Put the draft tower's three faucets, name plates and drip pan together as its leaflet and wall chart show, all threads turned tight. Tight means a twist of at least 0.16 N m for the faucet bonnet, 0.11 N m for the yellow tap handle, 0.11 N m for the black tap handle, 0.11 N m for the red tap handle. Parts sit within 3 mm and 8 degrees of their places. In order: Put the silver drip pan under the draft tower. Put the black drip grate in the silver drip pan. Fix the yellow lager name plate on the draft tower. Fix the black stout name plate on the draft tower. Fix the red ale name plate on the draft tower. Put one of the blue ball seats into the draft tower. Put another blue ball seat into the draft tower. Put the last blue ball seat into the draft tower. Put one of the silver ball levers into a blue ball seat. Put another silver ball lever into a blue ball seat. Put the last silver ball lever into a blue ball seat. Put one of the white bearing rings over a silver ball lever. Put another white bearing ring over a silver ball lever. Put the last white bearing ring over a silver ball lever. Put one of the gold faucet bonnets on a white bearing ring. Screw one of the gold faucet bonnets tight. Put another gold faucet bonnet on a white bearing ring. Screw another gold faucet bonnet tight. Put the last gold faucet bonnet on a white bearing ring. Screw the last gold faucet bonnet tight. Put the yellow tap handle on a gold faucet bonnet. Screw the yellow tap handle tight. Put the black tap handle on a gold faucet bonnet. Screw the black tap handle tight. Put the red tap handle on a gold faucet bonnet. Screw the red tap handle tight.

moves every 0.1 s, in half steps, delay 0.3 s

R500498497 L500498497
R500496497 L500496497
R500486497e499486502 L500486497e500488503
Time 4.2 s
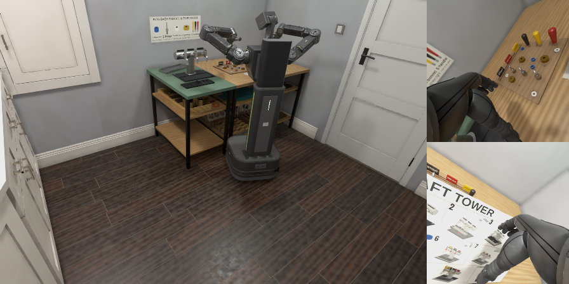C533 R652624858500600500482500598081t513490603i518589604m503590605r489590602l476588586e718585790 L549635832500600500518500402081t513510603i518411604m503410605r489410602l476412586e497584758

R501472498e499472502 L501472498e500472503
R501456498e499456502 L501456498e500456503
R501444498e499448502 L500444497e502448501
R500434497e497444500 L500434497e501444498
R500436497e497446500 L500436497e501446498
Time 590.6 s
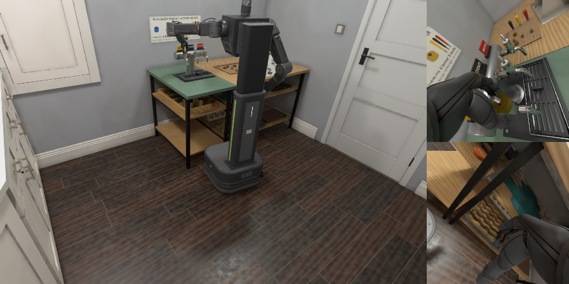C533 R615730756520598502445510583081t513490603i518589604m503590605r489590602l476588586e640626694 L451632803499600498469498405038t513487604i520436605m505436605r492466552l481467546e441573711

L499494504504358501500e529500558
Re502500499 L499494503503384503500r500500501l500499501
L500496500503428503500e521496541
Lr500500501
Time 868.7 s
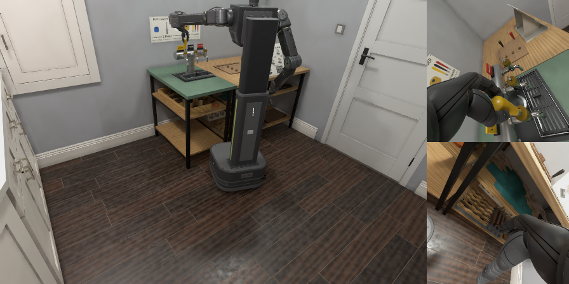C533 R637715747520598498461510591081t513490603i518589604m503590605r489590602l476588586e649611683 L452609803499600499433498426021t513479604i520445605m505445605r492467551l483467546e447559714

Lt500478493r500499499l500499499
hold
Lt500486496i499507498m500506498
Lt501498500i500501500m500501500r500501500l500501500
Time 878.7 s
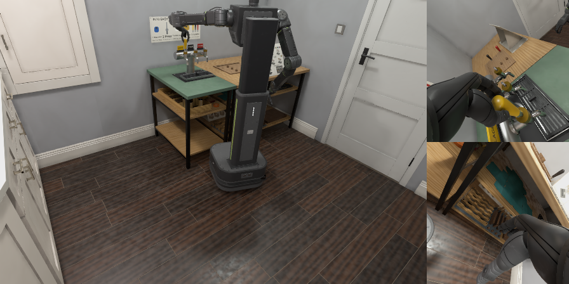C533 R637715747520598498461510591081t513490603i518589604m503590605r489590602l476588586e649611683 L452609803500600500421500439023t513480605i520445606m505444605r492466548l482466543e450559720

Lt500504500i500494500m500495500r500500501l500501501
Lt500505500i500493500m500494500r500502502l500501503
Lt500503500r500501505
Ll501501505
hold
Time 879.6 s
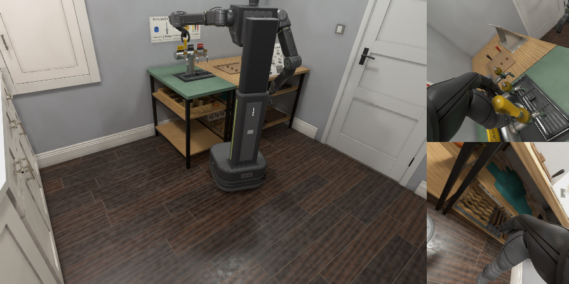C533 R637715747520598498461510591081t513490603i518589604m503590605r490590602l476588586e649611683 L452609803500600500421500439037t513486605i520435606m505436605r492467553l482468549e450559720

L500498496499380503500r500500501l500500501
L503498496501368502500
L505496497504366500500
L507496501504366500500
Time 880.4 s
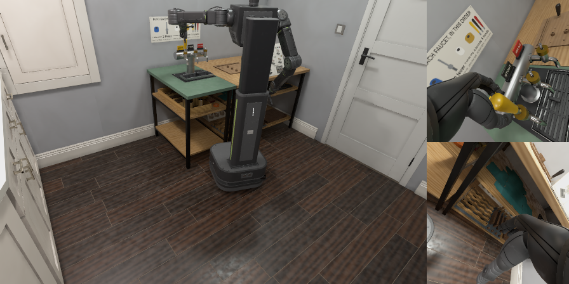C533 R637715747520598498461510591081t513490603i518589604m503590605r489590602l476588586e649611683 L452610803501600497516497401037t513486605i520436605m505436605r492467555l482468550e445554707

L500496500502472504500
hold
hold
hold
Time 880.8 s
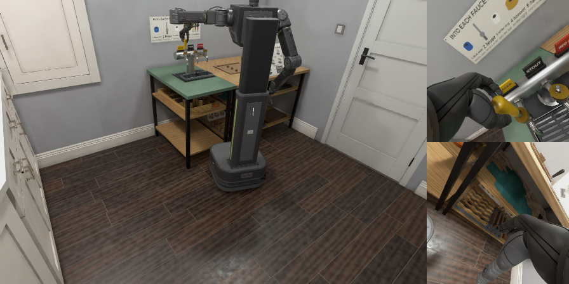C533 R637715748520598498461510591081t513490603i518589604m503590605r489590602l476588586e649611683 L452609804501600500567500426037t513486605i520436605m505436605r492467555l482468550e446554713

Lt500496500i500503500m500504500
Lt500495500i500504500m500506500
Lt500495500i500504500
Lt500495500i500504500m500506500
Lt500495500i500504500m500506500
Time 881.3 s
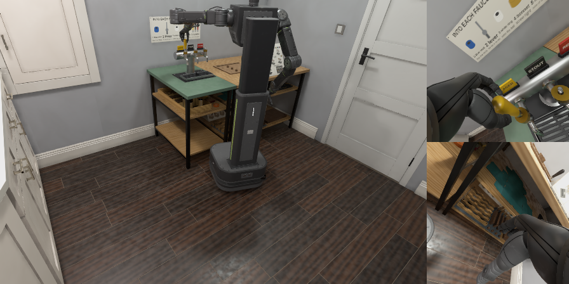C533 R637715748520598498461510591081t513490603i518589604m503590605r489590602l476588586e649611683 L452609804500600500568500427034t513484605i520437605m505438606r492467555l482468550e447554714

Lt499500500i500504501m500501500
Li500504500
Li500505500
Li500506499
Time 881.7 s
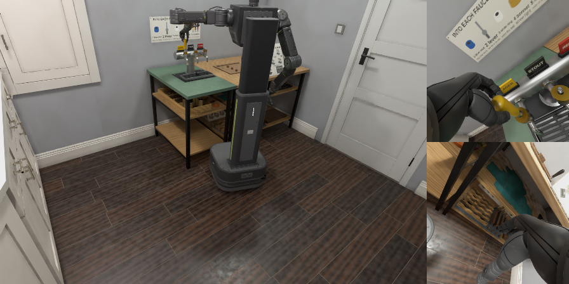C533 R637715748520598498461510591081t513490603i518589604m503590605r489590602l476588586e649611683 L452609804500600500568500427025t513481605i520442605m505443606r492467555l482468550e447554714

Lt501491498i499503499m500504498l500500499
Lt502481495i499506498m500508497r500499498l500500498
Lt502474492i498509497m499511496r500500497l501500498
Lt502477493i498510497l501500498
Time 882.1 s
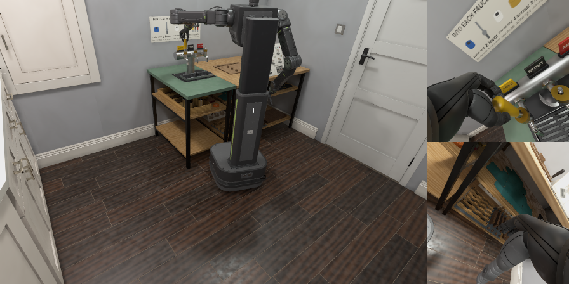C533 R637715748520598498461510591081t513490603i518589604m503590605r489590602l476588586e649611683 L452609804500600500568500427025t512482605i520446606m505443606r492467555l482468550e447554714

Lt501484496i499508498m500508497r500500498l501499498
Lr500500498
Lr500500498l500500498
L503498496500514500500r500500498l500500498
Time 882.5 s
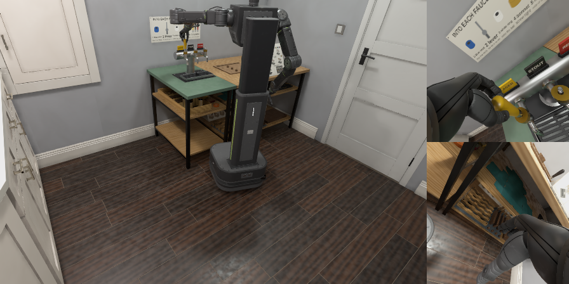C533 R637715748520598498461510591081t513490603i518589604m503590605r489590602l476588586e649611683 L452609804500600500568500427022t513479604i520445605m505444605r492467552l483468548e447554714

L504498498500556500500
L504500495499598498500r499500498l500500498
L504500495499626498500t501482495i498509497m499509497r499499498l500499498e488490461
L500500496502634499500t501479494i498510497m499510497
L497498499504632498500t501477492i498511496m499511496
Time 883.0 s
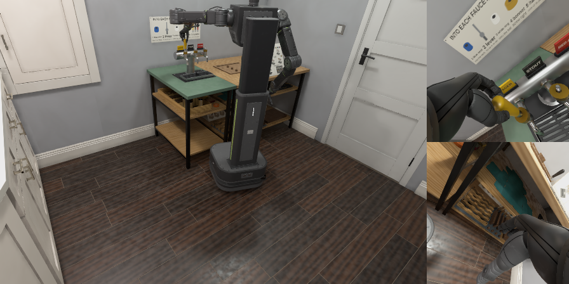C533 R637715748520598498461510591081t513490603i518589604m503590605r489590602l476588586e649611683 L452609804500600499555499416022t513479605i521445605m506444605r492466550l482467545e446554710

L496498502504630498500m500510496r500499499l500499499
L499498503504634498500
L504498503505634497500r500499499
L507496501504602495500
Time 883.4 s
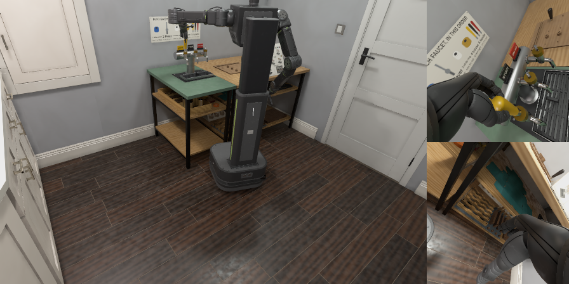C533 R637715747520598498461510591081t513490603i518589604m503590605r490590602l476588586e649611683 L453610803500600498491498400022t513479605i520446605m505445605r491466548l482466543e445553708

hold
L505496497501522497500
Lt501480494i498510497m500509497r500499500
Lt500484496i499508498m500507498
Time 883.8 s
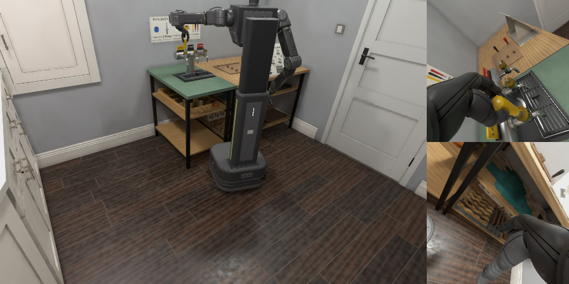C533 R637715748520598498461510591081t513490603i518589604m503590605r489590602l476588586e649611683 L452609803499600500427499432021t513479604i520445605m505445605r492465547l482465543e448558718

hold
Lt500491498i499505499m500504498
Lt500499500i500501500m500501500
Lt500501500i500499500m500499500r500501500
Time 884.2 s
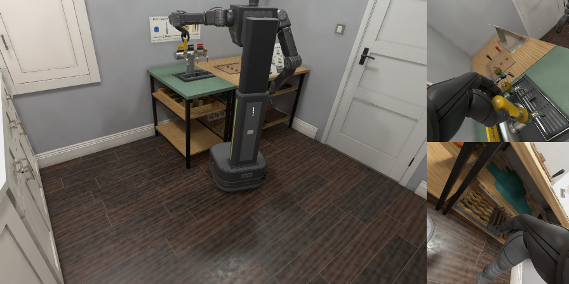C533 R637715747520598498461510591081t513490603i518589604m503590605r489590602l476588586e649611683 L452609803501600500421501439022t513479604i520445605m505444605r492464547l482465543e449558720

Lt500501500i500499500m500499500
Lt500501500i500498500m500498500
Lt500502500i500497500m500497500
Lt500506500i500493500m500493500r500500501l500501501
Lt500504500r500501505l500502504
Li499496500r500501504l500501503
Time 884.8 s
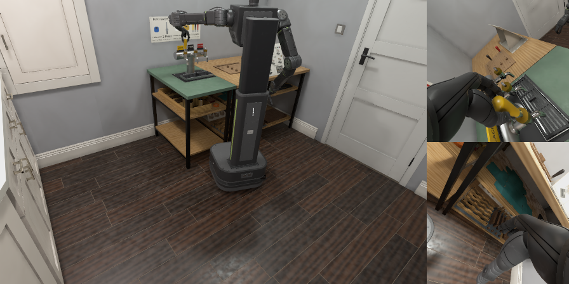C533 R637715747520598498461510591081t513490603i518589604m503590605r490590602l476588586e649611683 L452609803501600500421500439026t513482605i521443606m505442606r492465547l482465543e449558720

Ll501502503
Lr500500502l501500504
hold
L502500499500480500500t500499500r500500502
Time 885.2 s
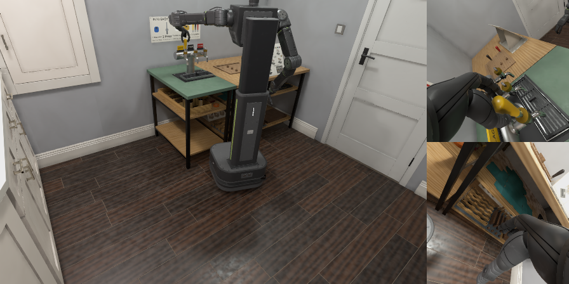C533 R637715748520598498461510591081t513490603i518589604m503590605r489590602l476588586e649611683 L452609803501600500421500439037t513486605i520437606m505436606r492466551l482467546e449558720

L500500500499436503500r500500502e480484454
L499500498499396503500l500500501
L500496496501374502500r500500502
L504496495502370499500
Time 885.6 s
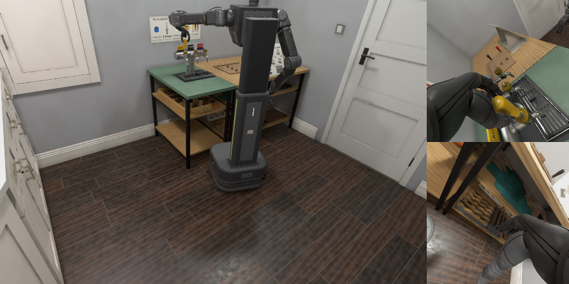C533 R637715748520598498461510591081t513490603i518589604m503590605r489590602l476588586e649611683 L452609803501600500422500437038t513486605i520436606m505435606r492466553l482467549e449558720

L508496498504372498500
L507496501504372500500
L505496504505368502500e505490522
L502494504505370504500
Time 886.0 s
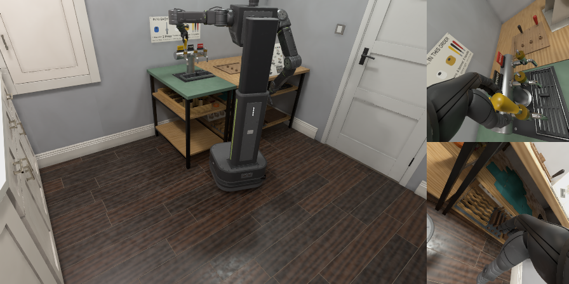C533 R637715747520598498461510591081t513490603i518589604m503590605r489590602l476588586e649611683 L452610803500600497486497401037t513485605i520436606m505435606r492466555l482467550e445553708

L502492504505404504500
hold
L502496499501480502500
hold
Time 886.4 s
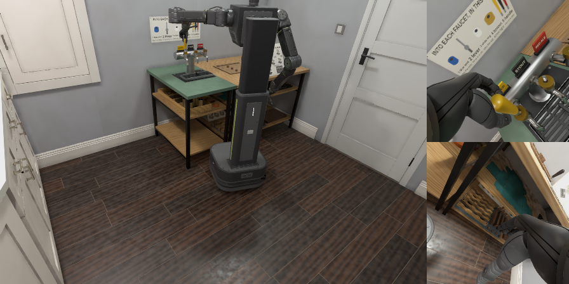C533 R637715747520598498461510591081t513490603i518589604m503590605r489590602l476588586e649611683 L452610803501600499549498413037t513485605i520436606m505435606r492466555l482467550e446552711

hold
hold
Lt500494500i500506500m500506500
hold
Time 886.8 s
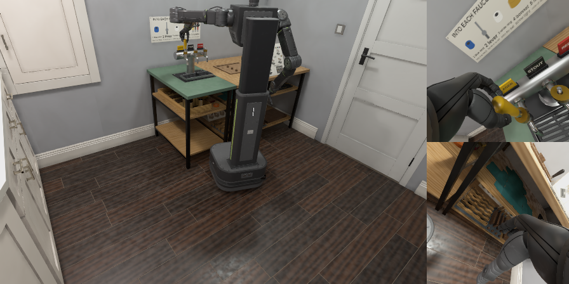C533 R637715747520598498461510591081t513490603i518589604m503590605r489590602l476588586e649611683 L452609803500600500568500427037t513485605i520436606m505435606r492466555l482467550e447552714

Li500506500m500506500
Lt500495500i500506500m500506500
Lt499498500i500506500m500506500
Lt500496499i500503499m500502499
